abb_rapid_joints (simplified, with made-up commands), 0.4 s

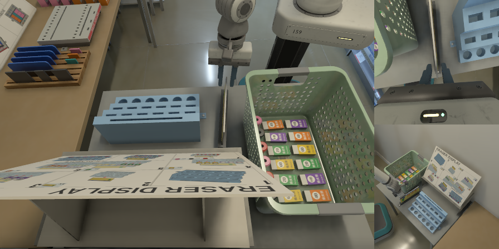R joints 31 29 119 16 26 -57, 486 -228 917, 17 3 -98, 20 -98 0, 24. Torso joints 528. Camera 931 -164 1427, -45 -22 -86, -32 94 -7
MoveAbsJ [31.3,29.0,119.0,15.8,25.5,-56.5], v10, fine, tool0;
g_MoveTo 23.5;
Set_torso [528.3];

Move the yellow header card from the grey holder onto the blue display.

MoveAbsJ [31.2,32.5,119.5,18.5,21.6,-59.4], v80, fine, tool0;
